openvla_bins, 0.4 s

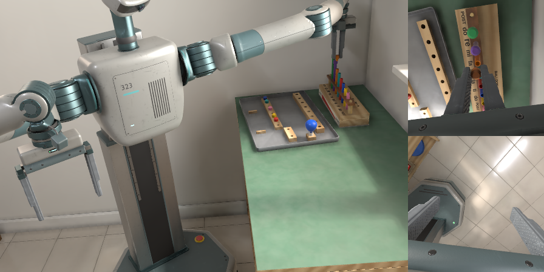R -316 154 940, 11 87 48, -84 34 -42, 128. L 587 -355 1762, 11 87 47, 99 -9 -6, 18. Base. Camera 833, -12 -87 -48

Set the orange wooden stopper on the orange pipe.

128 128 128 128 128 128 255 130 136 132 128 128 128 0 128 128 128
